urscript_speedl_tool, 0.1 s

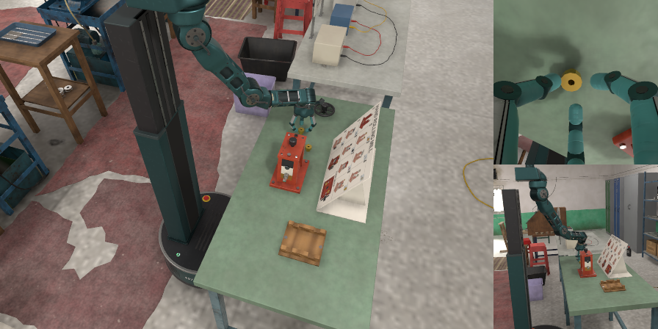R 229 1185 1274, -1 100 0, -7 0 -100, 41, tips 0 -29 153, 25 14 152, -25 15 152. Base. Camera 1233, -2 75 66, 100 2 0

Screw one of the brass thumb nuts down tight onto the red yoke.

speedl(in_tool([-0.011, -0.012, 0.066, 0.00, 0.00, 0.00]), a=5)
rq_move(184)
set_thumb([0.000, 0.000, 0.000])
set_index([0.000, 0.000, 0.000])
set_middle([0.000, 0.000, 0.000])
set_base([0.000, 0.000, 0.00])
